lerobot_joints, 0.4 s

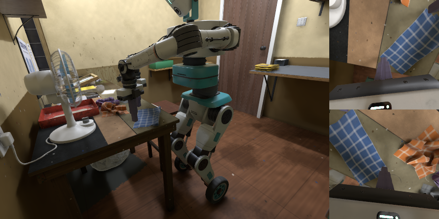R joints 63 39 -76 117 69 -95 52, 375 -140 797, 0 0 -100, 38 -92 0, 0. L joints 91 16 -107 85 92 -74 -1, 479 52 800, 0 0 -100, -93 -37 0, 0. Torso joints 321. Base. Camera 714 744 1134, -47 -79 -38, -84 53 -6
{"right_j1.pos": 62.6, "right_j2.pos": 39.4, "right_j3.pos": -76.4, "right_j4.pos": 117.1, "right_j5.pos": 69.3, "right_j6.pos": -95.5, "right_j7.pos": 51.6, "right_grip.pos": 0, "left_j1.pos": 90.6, "left_j2.pos": 16.5, "left_j3.pos": -106.8, "left_j4.pos": 84.7, "left_j5.pos": 92.4, "left_j6.pos": -73.7, "left_j7.pos": -0.8, "left_grip.pos": 0, "t1.pos": 321.5, "forward.pos": 0.0, "left.pos": 0.0, "turn_left.pos": 0.0}

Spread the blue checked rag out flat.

{"right_j1.pos": 62.2, "right_j2.pos": 39.7, "right_j3.pos": -76.3, "right_j4.pos": 117.4, "right_j5.pos": 69.2, "right_j6.pos": -95.4, "right_j7.pos": 52.8, "right_grip.pos": 0, "left_j1.pos": 90.5, "left_j2.pos": 16.3, "left_j3.pos": -106.8, "left_j4.pos": 84.5, "left_j5.pos": 92.3, "left_j6.pos": -73.6, "left_j7.pos": -0.6, "left_grip.pos": 1, "t1.pos": 321.4, "forward.pos": -0.2, "left.pos": 0.0, "turn_left.pos": 0.0}
